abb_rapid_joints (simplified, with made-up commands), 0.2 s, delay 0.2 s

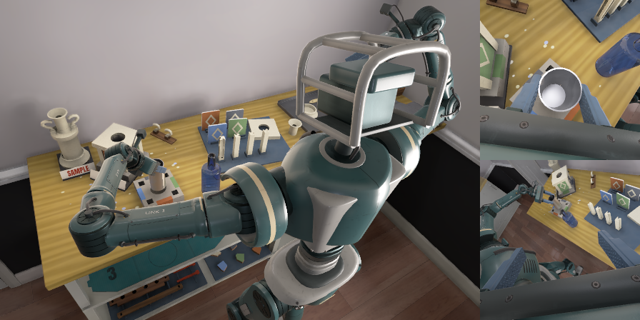R joints 95 81 -29 118 -42 91 23, 272 -246 556, 35 71 -61, 70 -63 -33, 110. L joints 71 73 -84 98 -68 47 -49, 495 300 153, 33 -55 -77, -86 -51 -1, 56. Torso joints 487. Base. Camera -284 485 968, 59 -40 -70, -49 -87 9
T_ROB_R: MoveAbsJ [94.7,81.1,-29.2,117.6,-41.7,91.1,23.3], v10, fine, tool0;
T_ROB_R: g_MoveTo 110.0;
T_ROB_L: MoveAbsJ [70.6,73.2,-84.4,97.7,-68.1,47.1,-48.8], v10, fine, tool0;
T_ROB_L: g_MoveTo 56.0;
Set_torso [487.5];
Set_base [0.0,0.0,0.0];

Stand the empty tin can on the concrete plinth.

T_ROB_L: MoveAbsJ [70.0,72.9,-84.6,97.4,-68.2,46.5,-49.1], v20, fine, tool0;
T_ROB_L: g_MoveTo 49.6;
